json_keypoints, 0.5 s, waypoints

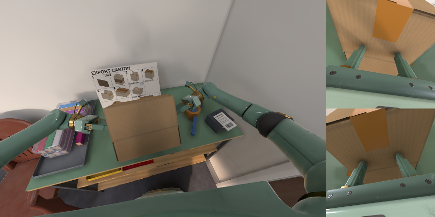R 465 -109 198, -33 90 -27, 75 8 -66, 70. L 419 195 197, -9 -96 -25, -74 -11 66, 70. Base. Head -7 50. Camera 129 -9 630, 64 -8 -77, -12 -99 0
{"right": {"points": [504.2, -217.0, 231.0, 430.6, -112.1, 228.0, 498.4, -105.0, 168.9]}, "left": {"points": [429.7, 310.6, 227.6, 385.6, 190.3, 227.0, 452.2, 199.8, 167.1]}, "base": [0.0, 0.0, 0.000], "head": [-0.121, 0.872]}

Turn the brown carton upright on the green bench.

{"right": {"points": [480.4, -217.7, 210.0, 427.8, -103.8, 236.4, 474.8, -99.9, 159.9]}, "left": {"points": [417.4, 313.3, 207.0, 392.5, 190.6, 234.7, 438.0, 196.9, 157.4]}, "base": [0.1, -0.2, 0.000], "head": [-0.118, 0.872]}
